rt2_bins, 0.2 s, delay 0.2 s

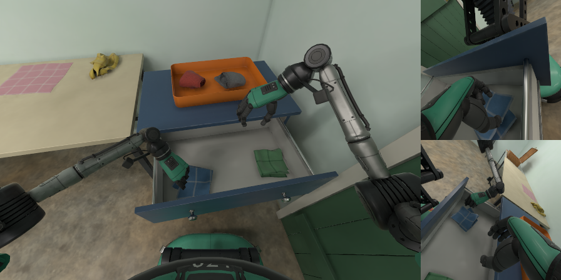R 490 -141 879, -1 1 -100, 0 100 1, 46, tips 15 17 125, 21 77 126, 4 77 125, -13 78 122, -28 79 109. L 371 129 663, -1 -1 -100, 67 75 -1, 28, tips 15 -17 124, 15 -77 125, 6 -43 75, -10 -40 66, -21 -39 60. Base. Head 0 45. Camera 148 0 1253, 58 0 -81, 0 -100 0

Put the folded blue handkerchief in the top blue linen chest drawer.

0 128 128 128 128 128 128 134 128 128 128 128 128 128 128 128 128 128 128 128 128 128 128 123 132 123 128 128 104 180 128 128 128 128 128 128 128 128 128 128 128 128 128 128 128 128 128 128 128 128
